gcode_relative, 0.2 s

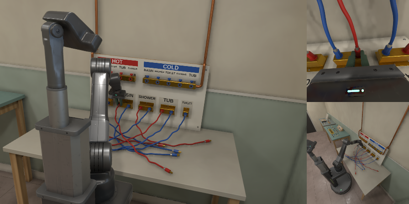R 769 176 942, 42 0 -91, 0 100 0, 16. Base. Camera -701 -380 1531, 92 19 -34, 23 -97 6

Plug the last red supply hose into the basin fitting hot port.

G91 G1 X-2.9 Y-0.5 Z1.1 A0.0 B0.0 C0.0 S35.7
